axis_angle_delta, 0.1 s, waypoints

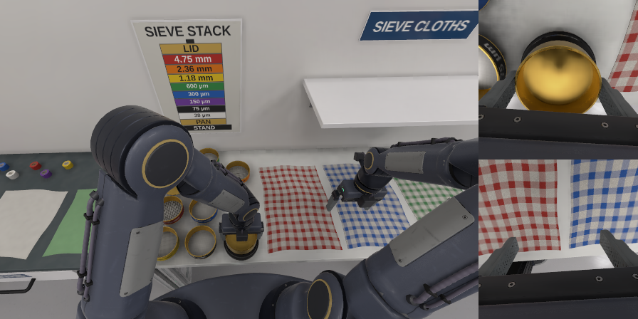R 329 -391 133, 0 0 -100, -8 -100 0, 110. L 302 -45 57, 0 0 -100, -8 -100 0, 102. Base. Head -6 50. Camera 49 -10 751, 64 -7 -77, -11 -99 0

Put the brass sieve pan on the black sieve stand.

right position: 0.0 0.0 0.1
left position: 0.0 0.0 -1.2; rotation: -0.31 -0.42 -0.85 0.1; gripper: 9.3
base: 0.0 0.0 0.0
